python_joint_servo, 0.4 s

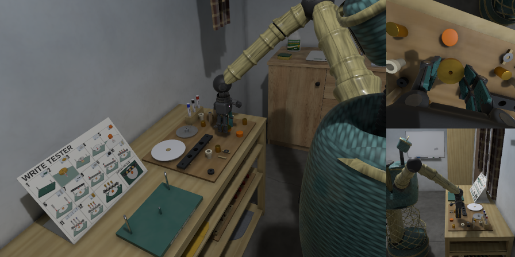R joints 145 44 10 112 -61 -50 29, 659 -427 68, 1 0 -100, -1 100 0, 53. Torso joints 540. Base. Camera 105 595 794, 51 -68 -53, -84 -52 -13
arm.servo_j([2.539, 0.775, 0.169, 1.950, -1.066, -0.865, 0.506])
arm.gripper.move(0.053)
torso.move(0.540)
base.move(0.000, 0.000, 0.000)

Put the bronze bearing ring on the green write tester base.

arm.servo_j([2.532, 0.651, 0.251, 2.051, -1.031, -0.820, 0.669])
arm.gripper.move(0.044)
base.move(0.000, 0.000, -0.001)
